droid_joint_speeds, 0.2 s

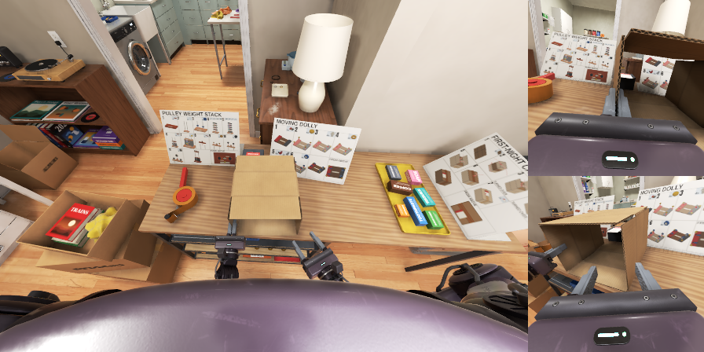R joints 21 48 -120 93 80 -1 -131, 321 -151 128, 88 44 -18, 44 -90 -2, 70. L joints -10 13 -54 63 67 28 -139, 412 129 104, 100 -2 9, -2 -100 5, 3. Torso joints 859. Base. Head 0 54. Camera 126 -2 811, 59 0 -81, 0 -100 0

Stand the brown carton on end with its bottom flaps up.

[-0.88, -0.69, 1.09, -1.40, 0.25, 0.88, 0.32, 0.37, 0.00, -0.01, 0.00, -0.01, 0.00, 0.00, 0.01, 1.00, 0.002, 0.000, 0.000, 0.00, 0.00, 0.00]
